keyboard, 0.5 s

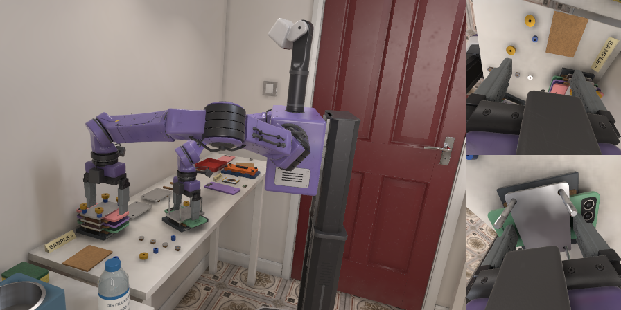R -134 523 1100, 0 100 0, -72 0 69, 89. L -319 399 850, 0 100 0, -95 0 32, 94. Base. Camera 566, 2 27 96, 100 -6 0

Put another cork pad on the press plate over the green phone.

R> r26 x4
